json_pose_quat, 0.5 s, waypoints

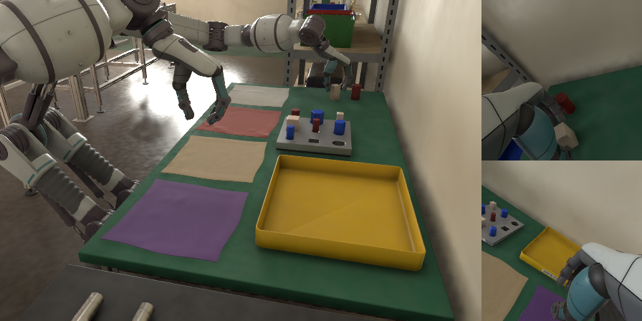R 578 -299 1012, 0 1 -100, 100 0 0, 33, tips 21 32 153, 30 84 154, 6 85 155. L 874 497 853, 1 0 -100, -85 -53 0, 48, tips 21 -24 153, 30 -92 154, 6 -93 155. Base. Camera 840 -1034 1303, -20 86 -47, 97 23 0
{"right": {"position": [0.578, -0.299, 1.012], "rotation": [0.004, -0.707, -0.707, -0.001], "gripper": 0.033, "thumb": [0.021, 0.032, 0.153], "index": [0.030, 0.084, 0.154], "middle": [0.006, 0.085, 0.155]}, "left": {"position": [0.874, 0.497, 0.853], "rotation": [0.000, 0.874, -0.486, 0.004], "gripper": 0.048, "thumb": [0.021, -0.024, 0.153], "index": [0.030, -0.092, 0.154], "middle": [0.006, -0.093, 0.155]}, "base": [0.000, 0.000, 0.000]}

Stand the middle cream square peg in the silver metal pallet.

{"right": {"gripper": 0.032, "index": [0.030, 0.085, 0.154], "middle": [0.006, 0.085, 0.154]}, "left": {"gripper": 0.032, "thumb": [0.021, -0.033, 0.153], "index": [0.030, -0.085, 0.154], "middle": [0.006, -0.083, 0.155]}}
